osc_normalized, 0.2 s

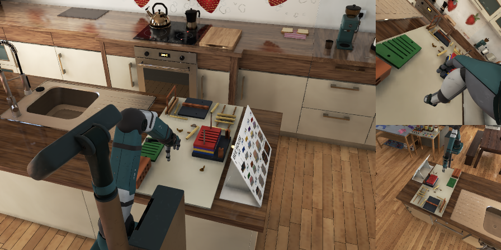R 73 -570 125, 4 -2 -100, -5 -100 2, 72, tips 16 3 124, 21 90 126, 4 90 125. Base. Camera -401 616 1227, 25 -77 -59, -95 -30 -2

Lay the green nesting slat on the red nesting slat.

[0.000, 0.000, 0.000, 0.000, 0.000, 0.000, -0.49, 0.000, 0.000, 0.000, 0.000, 0.000, 0.000, 0.000, 0.000, 0.000, 0.312, 0.003, 0.031]
